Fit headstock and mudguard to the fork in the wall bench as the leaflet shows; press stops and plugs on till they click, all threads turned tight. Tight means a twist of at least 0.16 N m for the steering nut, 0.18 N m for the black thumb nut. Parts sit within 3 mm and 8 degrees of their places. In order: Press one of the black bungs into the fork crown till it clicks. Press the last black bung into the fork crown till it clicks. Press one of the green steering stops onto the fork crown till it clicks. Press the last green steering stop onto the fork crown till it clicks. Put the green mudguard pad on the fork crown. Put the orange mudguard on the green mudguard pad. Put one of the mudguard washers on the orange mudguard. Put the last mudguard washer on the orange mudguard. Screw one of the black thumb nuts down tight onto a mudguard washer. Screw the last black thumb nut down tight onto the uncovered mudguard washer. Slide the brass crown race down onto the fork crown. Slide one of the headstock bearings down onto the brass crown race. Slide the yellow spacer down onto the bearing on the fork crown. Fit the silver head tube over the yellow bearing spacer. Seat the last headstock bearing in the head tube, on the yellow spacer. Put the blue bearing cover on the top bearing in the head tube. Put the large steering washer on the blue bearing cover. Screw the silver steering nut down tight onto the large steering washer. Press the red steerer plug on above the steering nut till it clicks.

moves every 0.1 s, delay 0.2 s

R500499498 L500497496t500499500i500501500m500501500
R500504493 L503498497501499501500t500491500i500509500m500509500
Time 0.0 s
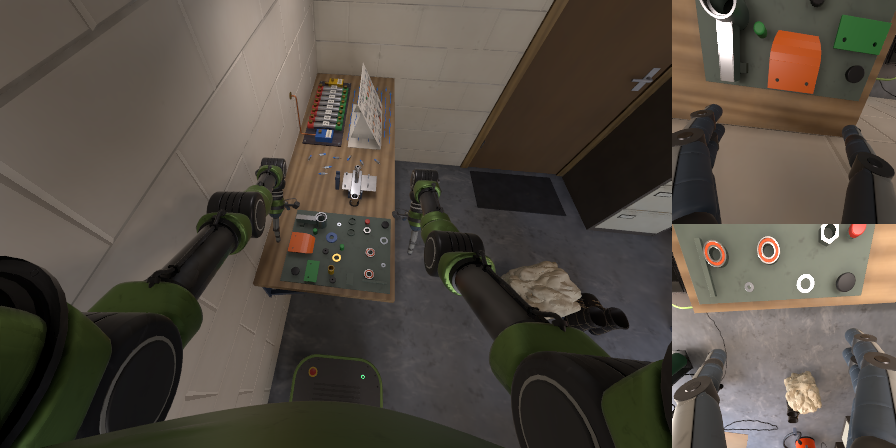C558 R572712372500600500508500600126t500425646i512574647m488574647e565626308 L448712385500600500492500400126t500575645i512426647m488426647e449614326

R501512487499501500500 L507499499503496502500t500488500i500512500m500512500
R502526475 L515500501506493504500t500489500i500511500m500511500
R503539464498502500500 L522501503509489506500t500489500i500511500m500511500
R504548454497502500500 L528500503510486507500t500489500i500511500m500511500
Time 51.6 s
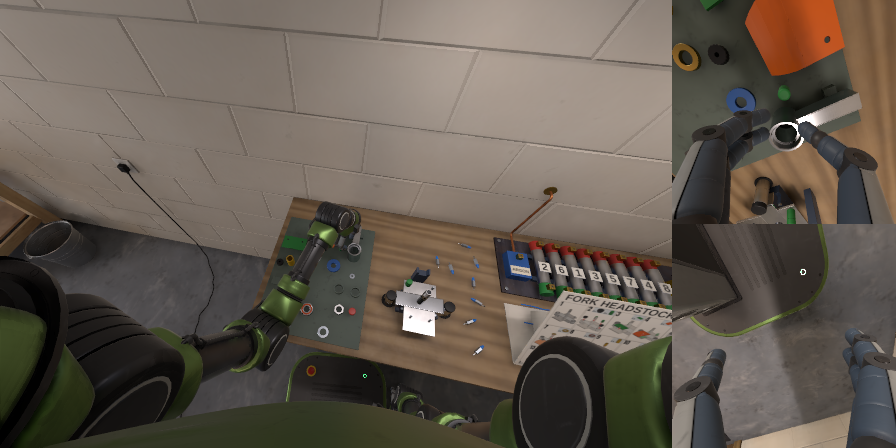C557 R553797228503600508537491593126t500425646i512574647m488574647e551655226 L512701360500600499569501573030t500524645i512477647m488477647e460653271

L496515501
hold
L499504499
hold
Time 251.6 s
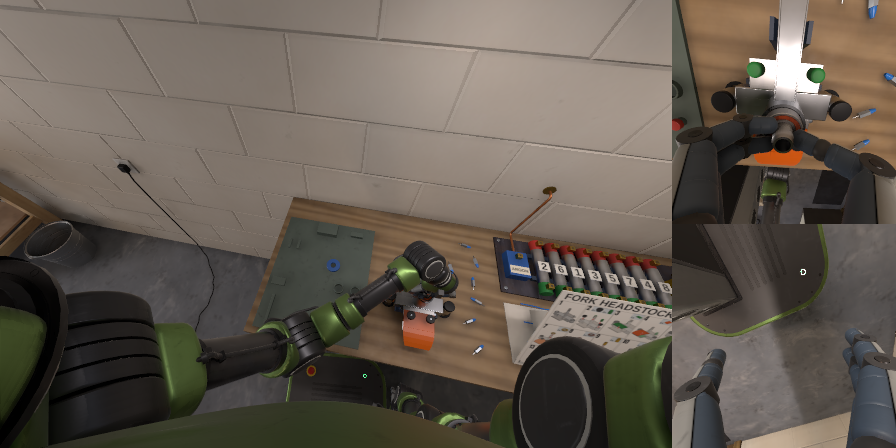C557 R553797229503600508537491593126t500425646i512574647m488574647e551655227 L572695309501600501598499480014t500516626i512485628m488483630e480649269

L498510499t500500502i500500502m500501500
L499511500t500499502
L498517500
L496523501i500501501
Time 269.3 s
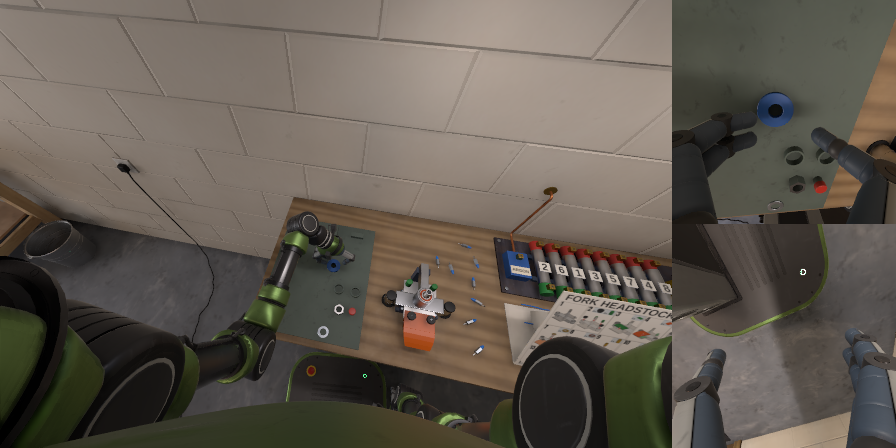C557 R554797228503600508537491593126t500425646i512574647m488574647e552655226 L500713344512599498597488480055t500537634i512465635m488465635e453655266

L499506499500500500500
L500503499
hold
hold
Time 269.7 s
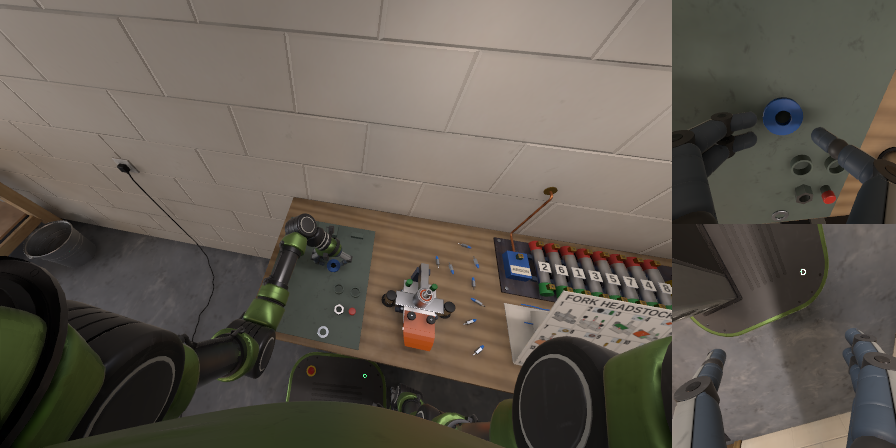C557 R553797228503600508537491593126t500425646i512574647m488574647e551655226 L499716345512599497597488480055t500537634i512465635m488465635e453655267

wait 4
L501500499
hold
hold
L500499499
hold
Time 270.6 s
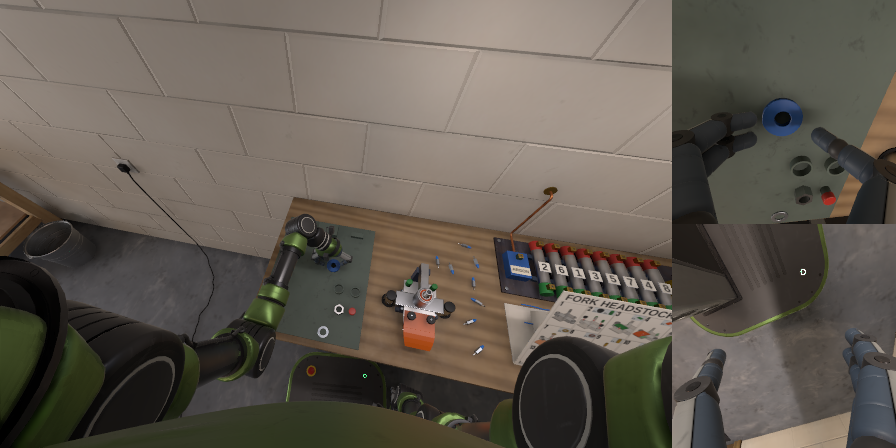C557 R554797228503600508537491593126t500425646i512574647m488574647e551655226 L499717345512599497597488480055t500537634i512465635m488465635e453655267

hold
L500506499
L500512499
L500518499
L500518499
L500515499
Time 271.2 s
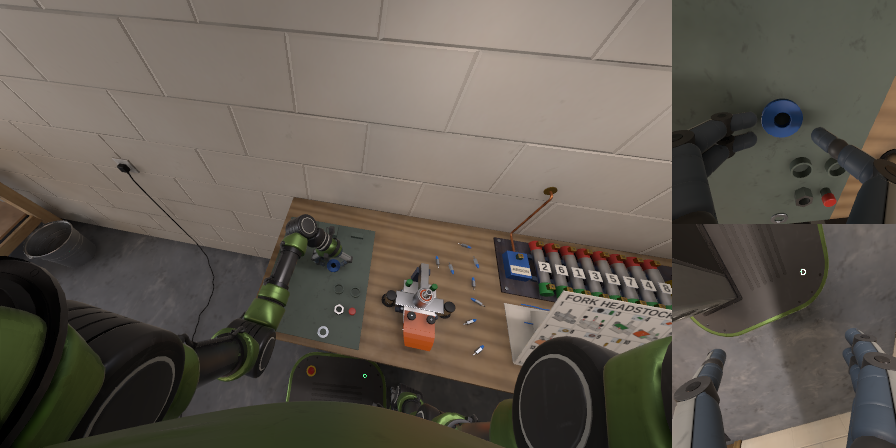C557 R554797228503600508537491593126t500425646i512574647m488574647e551655226 L499718345512599497597488480055t500537634i512465635m488465635e453655267

L500511499
L500507499
Lm500499501
hold
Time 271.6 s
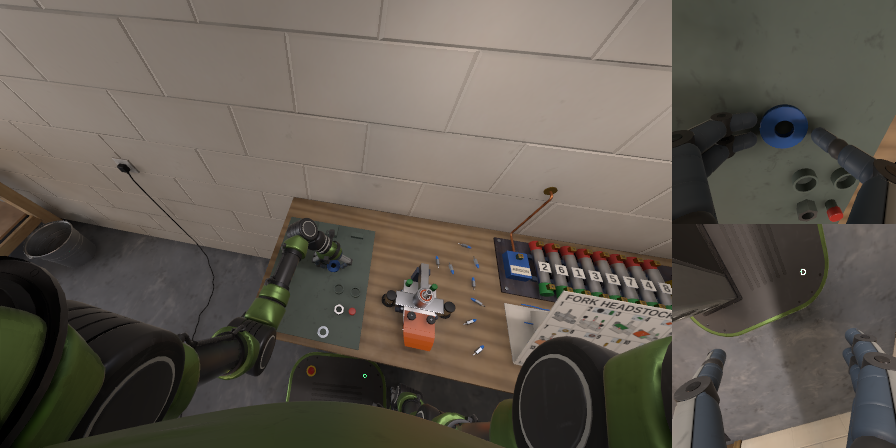C557 R554797228503600508537491593126t500425646i512574647m488574647e551655226 L499723345512599497597488480055t500537634i512465635m488465635e453655268

L500505499500500499500i500498502
Lm500498502
hold
Lt500496495i500504497m500504497
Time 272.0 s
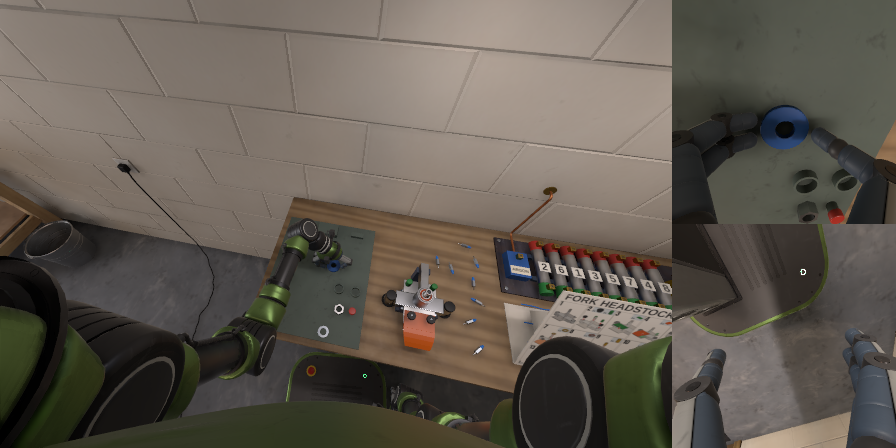C557 R554797229503600508537491593126t500425646i512574647m488574647e552656227 L499723345511599498597489480054t500537634i512466634m488466634e453655269

Lt500495496i500505497m500505497
Lt500495496i500505497
Lt500496499i500504499m500504499
Lt500496499i500505500m500505500
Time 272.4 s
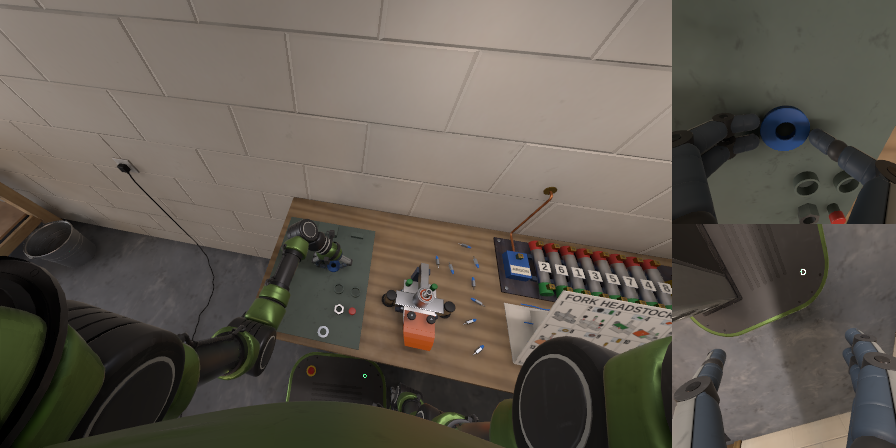C557 R554797229503600508537491593126t500425646i512574647m488574647e552655226 L499724345511599498597489480047t500533630i512469631m488469631e453655268

Lt500495500i500505500m500505500
Lt500499500i500502500m500505500
Lt500499500m500501500
Lt500496498i500503499m500502499
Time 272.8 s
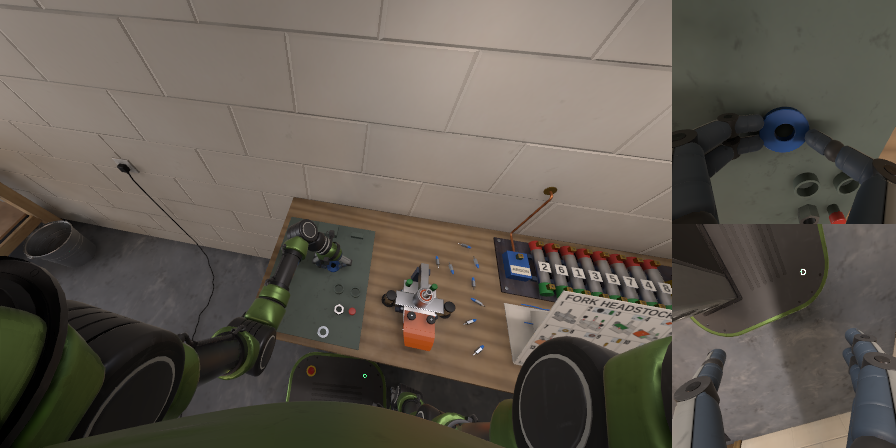C557 R554797228503600508537491593126t500425646i512574647m488574647e551655226 L499724345512599498597488480040t500530630i512473631m488473630e453655268

Lt500493497i500505498m500504498
L500499499t500491496i500506498m500506498
L500493499m500505498
L501487499i500507498m500506498
L503482498
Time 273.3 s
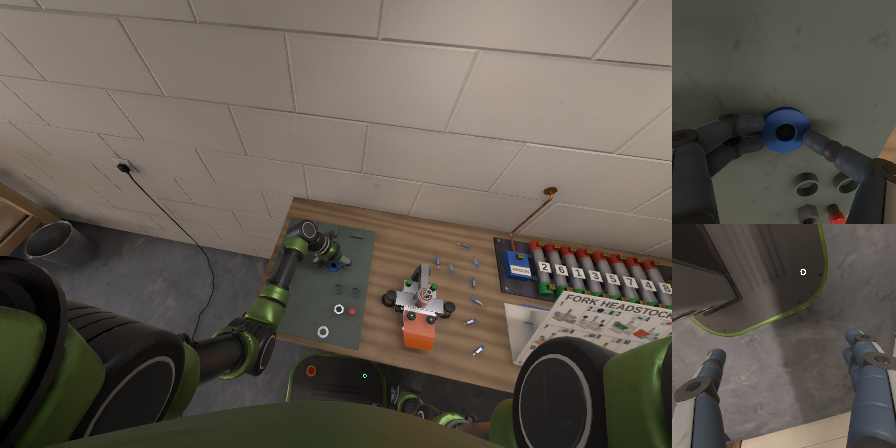C557 R554797228503600508537491593126t500425646i512574647m488574647e551655226 L499724345512599498597488480037t500527629i512474630m488474630e453655268

L507480496
L514478491
L522474487
L533470482
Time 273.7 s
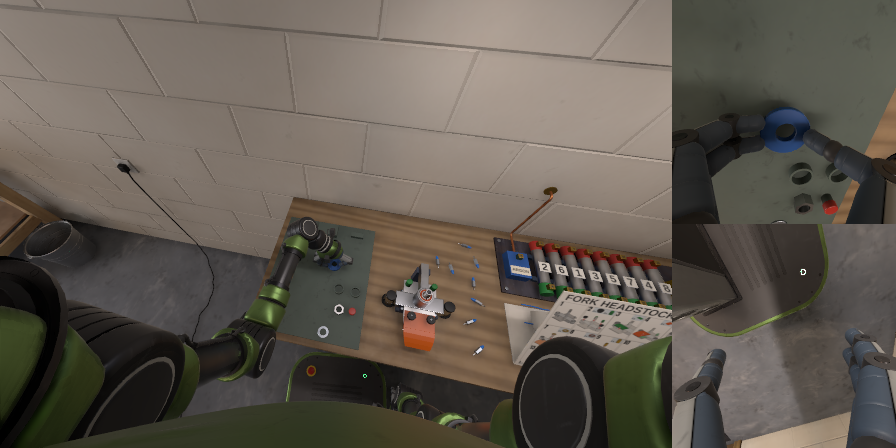C557 R554797228503600508537491593126t500425646i512574647m488574647e551655226 L501719345512599498597488480037t500527629i512474630m488474630e453655267

L543466477
L549464474500500499500
L553464472
L554465471
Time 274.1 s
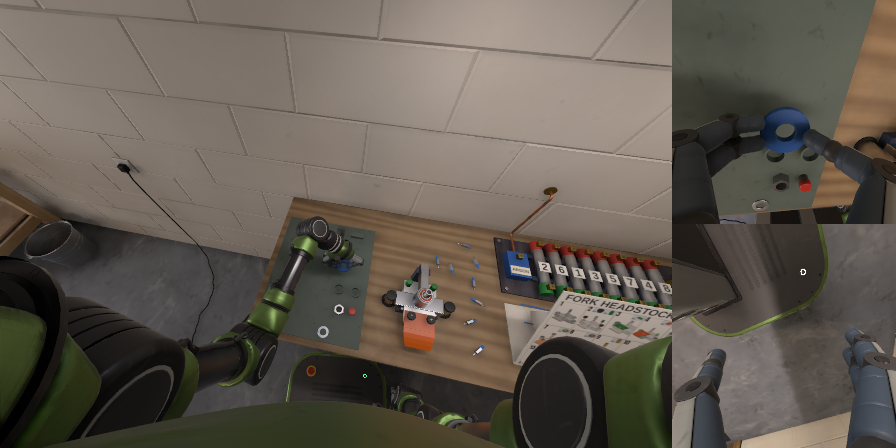C557 R554797228503600508537491593126t500425646i512574647m488574647e551655226 L509712340512599498597488480037t500527629i512474630m488474630e454655265

L555467471
L555468471499500499500
L556469471
L557469471
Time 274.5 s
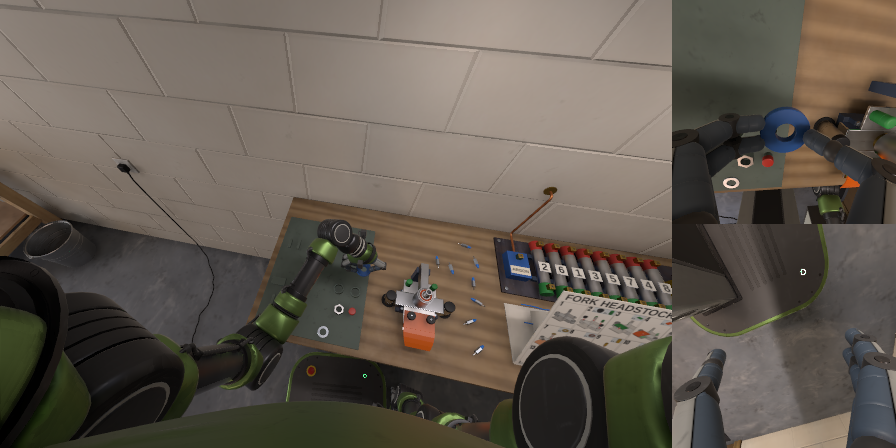C557 R553797228503600508537491593126t500425646i512574647m488574647e551655226 L527700331512599498597488480037t500527629i512474630m488474630e457655263

L557470470500500498500
L557471470
L557473469
L558475469
